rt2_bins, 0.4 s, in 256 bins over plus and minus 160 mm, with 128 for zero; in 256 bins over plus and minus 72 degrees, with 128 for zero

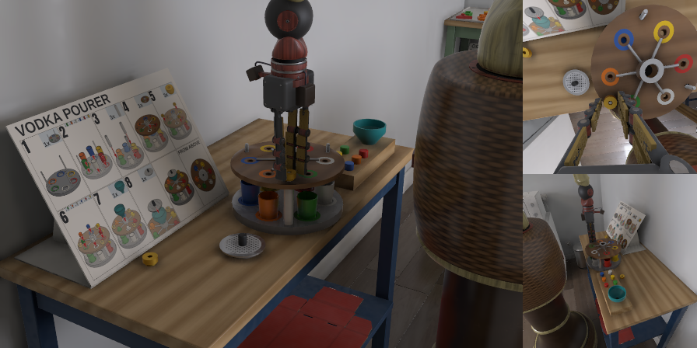R 417 115 960, -1 0 -100, -28 -96 1, 34. Camera 37 1176 1448, 35 -84 -41, -93 -38 -1

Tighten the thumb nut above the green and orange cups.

0 128 128 127 128 128 152 211
